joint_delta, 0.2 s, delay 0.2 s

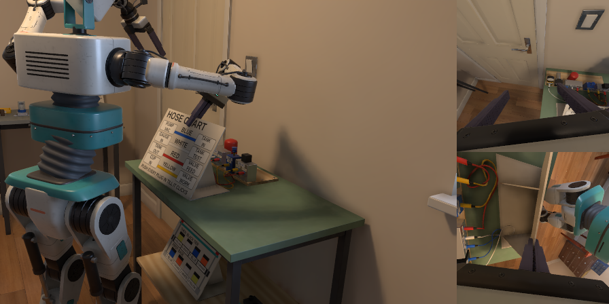R joints 73 59 -69 96 -64 93 -20, 403 -218 222, -28 49 -83, -77 41 50, 3. L joints 131 29 -103 91 -81 70 -134, 574 75 472, 58 -18 -79, -30 -95 0, 128. Torso joints 384. Base. Camera -953 -974 551, 88 38 -27, 41 -91 5

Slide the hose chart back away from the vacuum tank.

R506494504400494563402498 B500500500
